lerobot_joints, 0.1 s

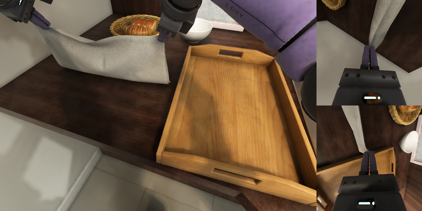R joints 107 -7 -73 54 -103 73 -34, 483 144 182, 44 41 -80, 88 1 48, 2. L joints 93 60 -36 46 -119 88 -109, 459 484 171, 56 6 -82, -82 -7 -57, 2. Torso joints 290. Camera 132 31 349, 62 22 -75, 34 -94 0
{"right_j1.pos": 107.3, "right_j2.pos": -7.2, "right_j3.pos": -73.4, "right_j4.pos": 54.3, "right_j5.pos": -102.9, "right_j6.pos": 73.5, "right_j7.pos": -34.0, "right_grip.pos": 3, "left_j1.pos": 92.7, "left_j2.pos": 59.9, "left_j3.pos": -36.4, "left_j4.pos": 45.8, "left_j5.pos": -119.3, "left_j6.pos": 88.2, "left_j7.pos": -108.9, "left_grip.pos": 3, "t1.pos": 290.1}

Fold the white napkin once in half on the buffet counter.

{"right_j1.pos": 105.7, "right_j2.pos": -5.3, "right_j3.pos": -74.7, "right_j4.pos": 62.1, "right_j5.pos": -102.5, "right_j6.pos": 77.1, "right_j7.pos": -27.0, "right_grip.pos": 8, "left_j1.pos": 90.1, "left_j2.pos": 62.4, "left_j3.pos": -36.4, "left_j4.pos": 47.6, "left_j5.pos": -116.2, "left_j6.pos": 94.0, "left_j7.pos": -109.1, "left_grip.pos": 0, "t1.pos": 290.1}
